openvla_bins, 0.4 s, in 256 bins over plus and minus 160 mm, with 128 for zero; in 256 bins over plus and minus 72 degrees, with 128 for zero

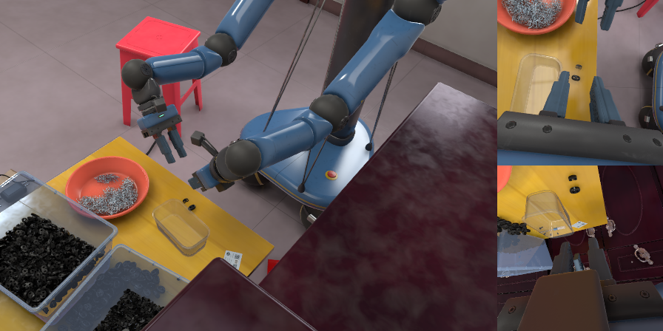R -186 -25 1160, 40 90 19, 75 -44 50, 25. L -119 34 1115, -48 22 85, 71 -48 52, 31. Camera 1522, 9 -68 -73

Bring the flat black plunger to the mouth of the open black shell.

125 147 149 128 128 128 67 125 147 149 128 128 128 84
